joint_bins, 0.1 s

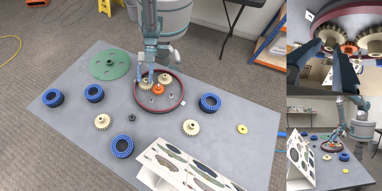R joints -20 63 133 -5 -58 -2, 482 180 54, 61 29 -74, -43 90 0, 37. Torso joints 292. Base. Camera 871 437 694, -41 -31 -86, -54 84 -5

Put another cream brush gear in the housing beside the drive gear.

129 121 131 127 132 128 106 128 128 128 128
